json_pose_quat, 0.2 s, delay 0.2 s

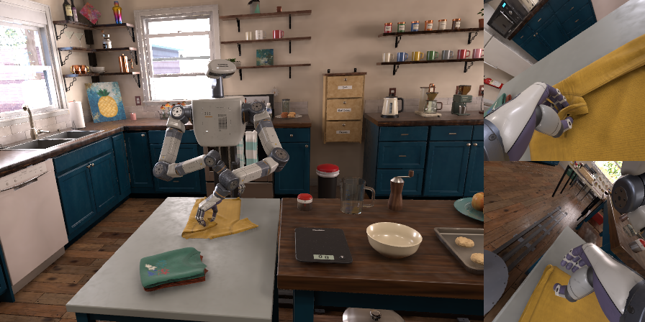R 292 106 853, 0 1 -100, -7 100 1, 39, tips 15 20 124, 21 74 125, 4 74 125, -13 75 122, -28 77 109. L 572 23 818, 0 0 -100, -28 96 0, 22, tips 15 -31 123, 21 -67 124, 4 -70 125, -13 -66 122, -28 -68 109. Base. Camera 1918 366 1481, -96 -12 -27, -12 99 -4
{"right": {"position": [0.292, 0.106, 0.853], "rotation": [0.000, 0.036, -0.999, -0.003], "gripper": 0.039, "thumb": [0.015, 0.020, 0.124], "index": [0.021, 0.074, 0.125], "middle": [0.004, 0.074, 0.125], "ring": [-0.013, 0.075, 0.122], "little": [-0.028, 0.077, 0.109]}, "left": {"position": [0.572, 0.023, 0.818], "rotation": [0.001, 0.141, -0.990, -0.001], "gripper": 0.022, "thumb": [0.015, -0.031, 0.123], "index": [0.021, -0.067, 0.124], "middle": [0.004, -0.070, 0.125], "ring": [-0.013, -0.066, 0.122], "little": [-0.028, -0.068, 0.109]}, "base": [0.000, 0.000, 0.000]}

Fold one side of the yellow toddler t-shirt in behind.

{"right": {"ring": [-0.013, 0.074, 0.122]}, "left": {"position": [0.572, 0.023, 0.815], "gripper": 0.025, "thumb": [0.015, -0.028, 0.123], "index": [0.021, -0.068, 0.125], "middle": [0.004, -0.069, 0.125], "ring": [-0.013, -0.064, 0.122], "little": [-0.028, -0.066, 0.109]}}
